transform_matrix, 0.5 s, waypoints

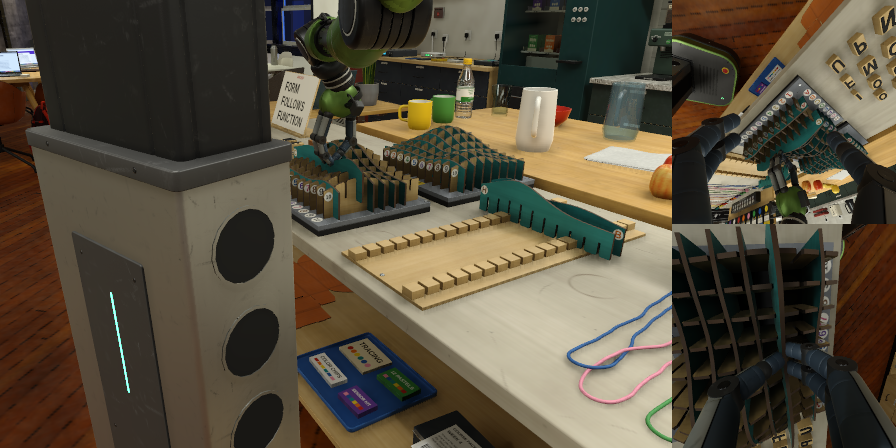R 443 262 110, -16 9 -98, -93 33 18, 0, tips 0 -7 145, 12 8 146, -12 7 146. L 338 485 209, 30 -31 -90, 93 31 20, 94, tips 0 56 146, 12 -55 147, -12 -55 146. Base. Camera -376 -434 381, 72 60 -36, 64 -77 -1
right matrix: -0.342 -0.925 -0.164 0.443 -0.939 0.331 0.091 0.262 -0.030 0.185 -0.982 0.110; gripper: 0.000; thumb: 0.000 -0.007 0.145; index: 0.012 0.008 0.146; middle: -0.012 0.007 0.146
left matrix: -0.222 0.928 0.300 0.338 0.897 0.315 -0.310 0.485 -0.382 0.200 -0.902 0.209; gripper: 0.094; thumb: 0.000 0.056 0.146; index: 0.012 -0.055 0.147; middle: -0.012 -0.055 0.146
base: 0.000 0.000 0.000

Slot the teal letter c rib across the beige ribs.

right matrix: -0.342 -0.926 -0.163 0.443 -0.939 0.331 0.091 0.262 -0.030 0.185 -0.982 0.103; gripper: 0.006; thumb: 0.000 -0.012 0.145; index: 0.012 0.013 0.146; middle: -0.012 0.012 0.147
left matrix: -0.222 0.928 0.300 0.338 0.897 0.315 -0.309 0.485 -0.381 0.200 -0.903 0.209; gripper: 0.095; middle: -0.012 -0.056 0.146
